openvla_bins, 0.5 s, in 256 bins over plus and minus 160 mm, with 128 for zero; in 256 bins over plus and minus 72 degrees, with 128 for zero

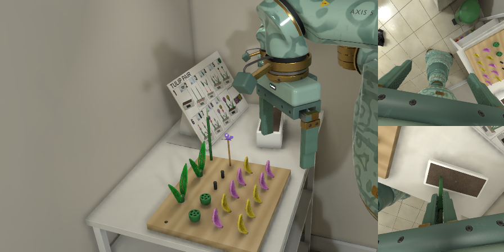R 300 -139 1456, 11 88 47, -25 -43 86, 9. L 161 28 653, 10 88 47, -34 -41 85, 110. Base. Camera 817, -10 -88 -47

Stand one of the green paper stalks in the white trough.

128 137 133 128 128 127 0 128 128 128 128 128 128 255 128 128 128
